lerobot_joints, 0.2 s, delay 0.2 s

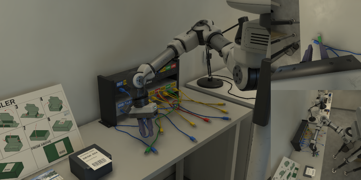R joints 32 103 -111 119 -73 69 146, 572 160 850, -25 -1 -97, 90 37 -23, 24. Torso joints 665. Camera -183 848 1457, 71 -60 -38, -65 -76 -3
{"j1.pos": 32.3, "j2.pos": 102.8, "j3.pos": -110.7, "j4.pos": 118.9, "j5.pos": -73.0, "j6.pos": 68.7, "j7.pos": 146.5, "grip.pos": 22, "t1.pos": 664.6}

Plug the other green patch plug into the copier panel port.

{"j1.pos": 30.3, "j2.pos": 99.8, "j3.pos": -115.1, "j4.pos": 117.0, "j5.pos": -76.8, "j6.pos": 66.3, "j7.pos": 146.9, "grip.pos": 22, "t1.pos": 664.7}
